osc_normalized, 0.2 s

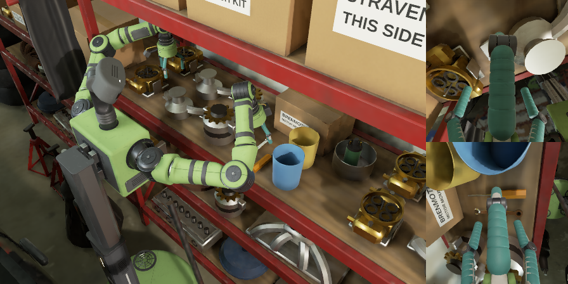R 439 -382 157, 28 -18 -95, -88 -43 -18, 68. L 507 214 158, 0 0 -100, 0 -100 0, 102. Camera -410 -1030 1120, 50 54 -68, 70 -71 -5

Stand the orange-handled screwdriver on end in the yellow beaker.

[-0.076, 0.050, -0.226, 0.028, 0.107, 0.074, -0.34, 0.000, 0.000, 0.000, 0.000, 0.000, 0.000, -1.00]
